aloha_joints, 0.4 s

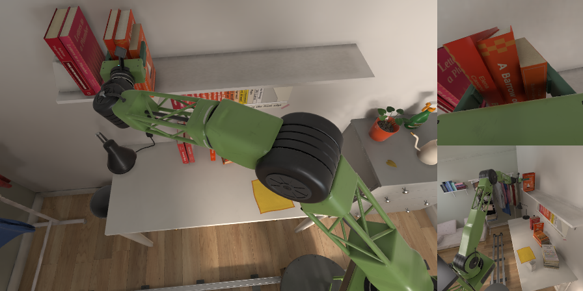R joints -7 41 67 -100 59 -69, 1147 -64 1605, 64 -77 -2, -77 -64 0, 83. Torso joints 845. Base. Camera 549 298 2093, 29 -40 -87, -82 -57 -2
[-0.130, 0.719, 1.178, -1.746, 1.037, -1.204, 0.80, 0.845, 0.000, 0.000, 0.000]

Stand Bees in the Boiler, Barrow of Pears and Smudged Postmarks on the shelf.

[-0.089, 0.770, 1.125, -1.784, 1.005, -1.187, 0.70, 0.846, 0.000, 0.000, 0.000]
